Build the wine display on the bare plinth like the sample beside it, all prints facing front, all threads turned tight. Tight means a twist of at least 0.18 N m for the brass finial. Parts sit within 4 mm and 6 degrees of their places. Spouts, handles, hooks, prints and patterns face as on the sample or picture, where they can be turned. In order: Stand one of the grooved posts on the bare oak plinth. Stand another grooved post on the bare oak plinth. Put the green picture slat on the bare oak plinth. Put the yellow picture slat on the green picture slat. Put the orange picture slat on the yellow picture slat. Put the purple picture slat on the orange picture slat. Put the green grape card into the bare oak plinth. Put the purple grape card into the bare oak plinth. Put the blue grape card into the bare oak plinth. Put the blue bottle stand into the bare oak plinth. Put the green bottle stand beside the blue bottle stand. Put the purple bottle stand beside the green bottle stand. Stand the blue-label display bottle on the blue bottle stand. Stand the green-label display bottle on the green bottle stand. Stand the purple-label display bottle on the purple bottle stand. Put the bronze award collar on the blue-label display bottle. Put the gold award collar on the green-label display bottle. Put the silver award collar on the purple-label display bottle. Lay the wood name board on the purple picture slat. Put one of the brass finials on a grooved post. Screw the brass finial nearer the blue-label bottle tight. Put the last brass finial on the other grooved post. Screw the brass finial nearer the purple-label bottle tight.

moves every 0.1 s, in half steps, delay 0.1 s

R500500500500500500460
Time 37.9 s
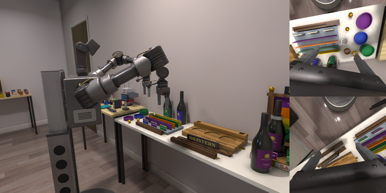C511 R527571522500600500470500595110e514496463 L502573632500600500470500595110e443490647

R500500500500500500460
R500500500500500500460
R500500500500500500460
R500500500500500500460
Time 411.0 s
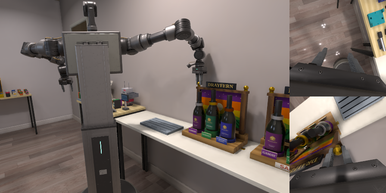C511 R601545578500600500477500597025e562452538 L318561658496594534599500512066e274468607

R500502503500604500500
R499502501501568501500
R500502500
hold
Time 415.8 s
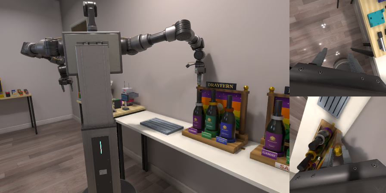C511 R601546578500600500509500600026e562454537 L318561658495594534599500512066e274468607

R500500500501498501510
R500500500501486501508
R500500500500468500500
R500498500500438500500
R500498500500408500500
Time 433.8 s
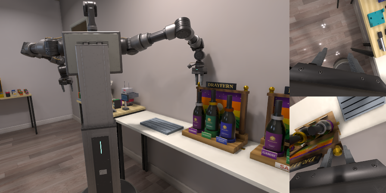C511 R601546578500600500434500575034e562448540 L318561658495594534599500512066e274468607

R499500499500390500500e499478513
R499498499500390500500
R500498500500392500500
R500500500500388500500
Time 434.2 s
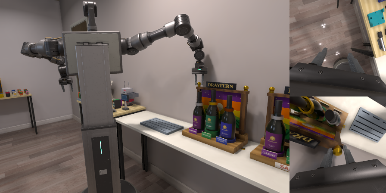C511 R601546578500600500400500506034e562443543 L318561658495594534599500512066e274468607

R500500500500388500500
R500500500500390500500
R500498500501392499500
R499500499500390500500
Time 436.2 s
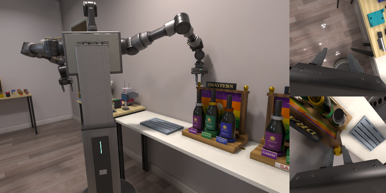C511 R601546578500600500402500518025e562444543 L318561658495594534599500512066e274468607

R500498500501610499500
R500498500501610499500
R500498500500610500500
R500498500500608500500
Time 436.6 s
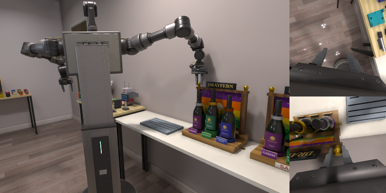C511 R601546578500600500444500583025e562449539 L318561658495594534599500512066e274468607

R499498501500608500500
R497498500500604500500
R497498500500566500500e500524489
R499498499500526500500
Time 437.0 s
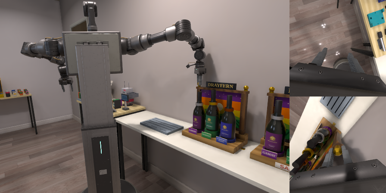C511 R601546578500600500507500600025e562455537 L318561658495594534599500512066e274468607

hold
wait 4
R497496500
hold
hold
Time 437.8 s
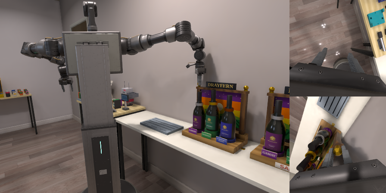C511 R601546578500600500509500600025e562455537 L319561658495594534599500512066e274468607

R497496500500486500510
R497496500500468500508
R499496501500436500500
R499496501500408500500
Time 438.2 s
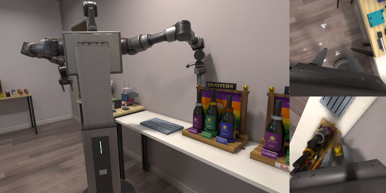C511 R601546578500600500486500599034e562453537 L318561658495594534599500512066e274468607

R500500500500394500500
R500502500500390500500
R501500499499390499500
R499500499500390500500
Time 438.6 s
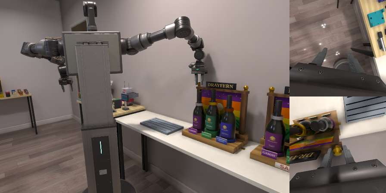C511 R601546578500600500415500552033e562447540 L318561658495594534599500512066e274468607

R499500499500392500500
R497500500500390500500
R500498500500390500500
R500498500500390500500
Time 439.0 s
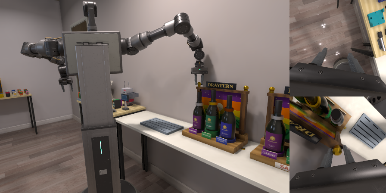C511 R601546578500600500403500476033e561441544 L318561658495594534599500512066e274468607

R501500499500390500500
R500500500500390500500e499480518
R500500500500390500500
R500500500501398499500
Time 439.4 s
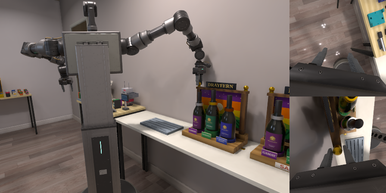C511 R601546578500600500440500420033e561436549 L318561658495594534599500512066e274468607

R499500499500434500500
R499498499500474500500
hold
hold
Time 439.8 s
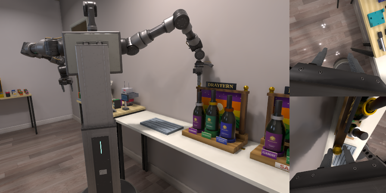C511 R601546578500600500466500406033e561434551 L318561658495594534599500512066e274468607

hold
R500500500500500500500
R500500500500506500492
R500500500500520500500
R500500500500546500500
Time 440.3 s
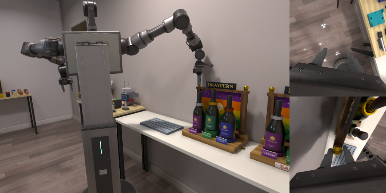C511 R601546578500600500461500408026e561435550 L318561658495594534599500512066e274468607

R500500500500580500492
R500500500500602500500
R500500500500610500492
R500500500500612500500
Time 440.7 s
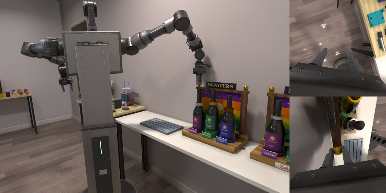C511 R601546578500600500413500451025e561439546 L318561658495594534599500512066e274468607

R500500500500612500500
R499500499500610500500
R499500499500610500500
R499500499500608500500
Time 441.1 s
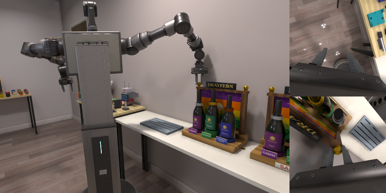C511 R601546578500600500402500519025e561444542 L318561658495594534599500512066e274468607

R500500500500608500500e501534479
R499500501500610500500
R499500501500610500500
R499500501500610500500
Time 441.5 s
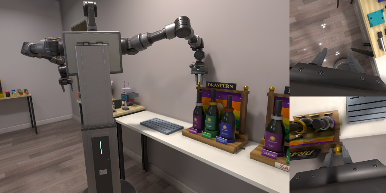C511 R601546578500600500444500583025e562451538 L318561658495594534599500512066e274468607

R499500501500610500500
R497500500500586500500
R496500502499544499500
hold
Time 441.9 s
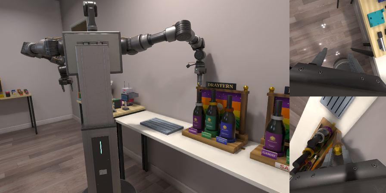C511 R601546578500600500508500600025e562455537 L318561658495594534599500512066e274468607

hold
R497500503500500500500
hold
hold
R496502502500502500490
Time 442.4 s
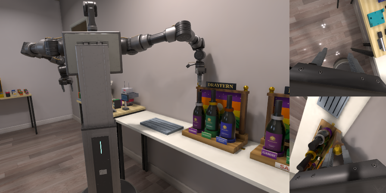C511 R601546578500600500509500600025e562455537 L318561658495594534599500512066e274468607

R496502502500504500500e500492503
R497502503500512500500e500482508
R497502503500520500500
R497502503500522500500
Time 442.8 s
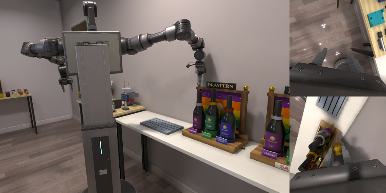C511 R601546578500600500518500598025e562453537 L318561658495594534599500512066e274468607

R497502503500518500500
R497502503500512500500
hold
hold
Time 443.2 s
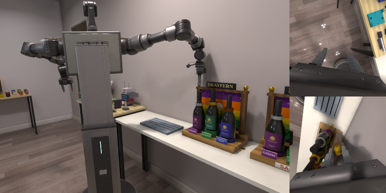C511 R601546578500600500526500597025e562453537 L318561658495594534599500512066e274468607

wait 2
R497502503500488500510
R497500503500470500508
R497500503500442500500
R499500501500418500500
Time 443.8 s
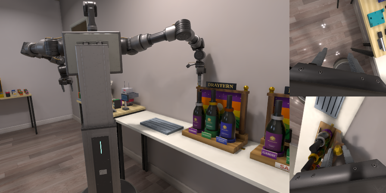C511 R601546578500600500512500599035e562452538 L318561658495594534599500512066e274468607

R499500499500408500500
R499500499500406500500
R500498500500406500500
R500500500500412500500
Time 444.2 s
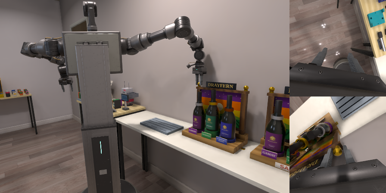C511 R601546578500600500442500581033e561447541 L318561658495594534599500512066e274468607

R500500500500444500500
hold
hold
hold
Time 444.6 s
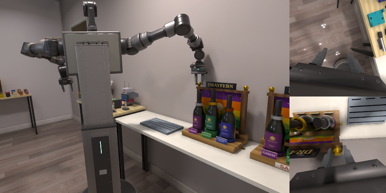C511 R601546578500600500424500565033e561445542 L318561658495594534599500512066e274468607

hold
hold
R500500500
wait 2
R500502500500512500492
R500502500500530500500
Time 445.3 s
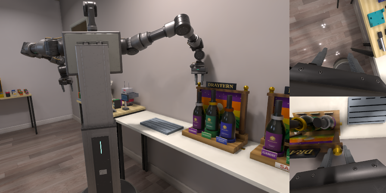C511 R601546578500600500424500565033e561445542 L318561658495594534599500512066e274468607

R500500500500552500500
R499498501500568500492
R499500501500574500500
R497500500500578500492
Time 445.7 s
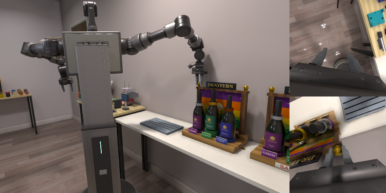C511 R601546578500600500455500589026e562448540 L319561658495594534599500512066e274468607

R497500500500580500500
R499500501500576500500
R500500500500552500500
R500500500
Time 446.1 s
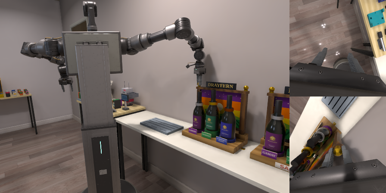C511 R601546578500600500506500600026e562452538 L318561658495594534599500512066e274468607

hold
hold
R500500500500500500500
R500500500500496500500
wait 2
R500500500500496500525
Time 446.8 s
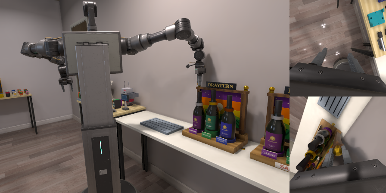C511 R601546578500600500508500600025e562452538 L318561658495594534599500512066e274468607

hold
hold
hold
hold
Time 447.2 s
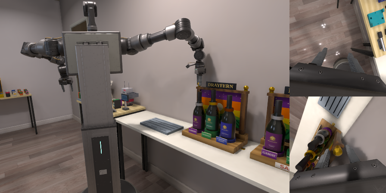C511 R601546578500600500506500600050e562451538 L318561658495594534599500512066e274468607

hold
R500496500
R500482500
R499464499
R488448492
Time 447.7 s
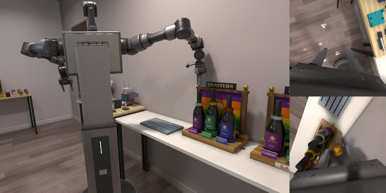C511 R601543578500600500506500600050e561449538 L318561658495594534599500512066e274468607

R474442481
R445458462
R428478445
R436492454
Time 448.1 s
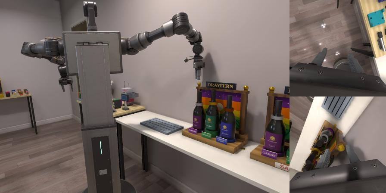C511 R592534571501600500506500600050e554443528 L318561658495594534599500512066e274468607

R457498470e468452481
R471500481e471386539
R473500482e471352586
R467496483e474374597
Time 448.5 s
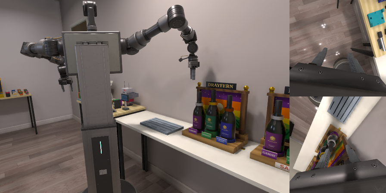C511 R584534566500600499506501600050e547424534 L319561658495594534599500512066e274468607

R461494480e478412578
R443490468e473418590
R421486455e469420606
R417480457e472434600
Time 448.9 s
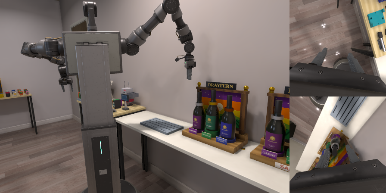C511 R572532559500600499506501600050e542406553 L318561658495594534599500512066e274468607

R429480474e479460571
R457490487e490482537
R483498495e498494514
Re501500501
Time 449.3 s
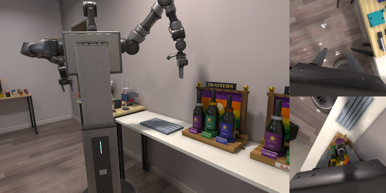C511 R562530556501600500506500600050e539401563 L318561658496594534599500512066e274468607

hold
hold
hold
R499498501
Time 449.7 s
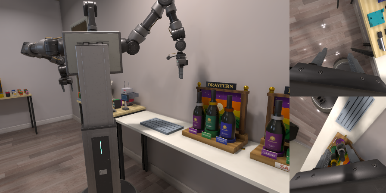C511 R562530556500600500506500600050e540401563 L318561658495594534599500512066e274468607

hold
hold
hold
hold
